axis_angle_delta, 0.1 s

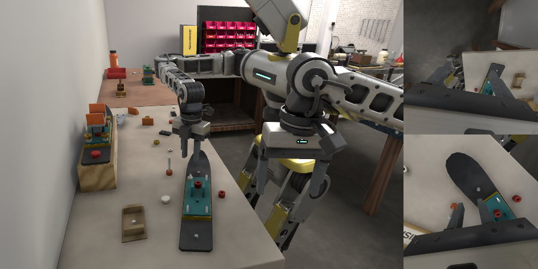R 356 -10 78, 1 0 -100, -60 80 0, 32. L 334 391 217, 0 0 -100, 90 -43 0, 88. Base. Camera 663 697 514, -40 -81 -42, -91 42 3

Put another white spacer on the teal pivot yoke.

right position: -0.4 -5.8 -0.1; rotation: -0.03 0.03 -1.00 12.2; gripper: 3.6
left position: 0.0 0.0 0.0
base: 0.0 0.0 0.0
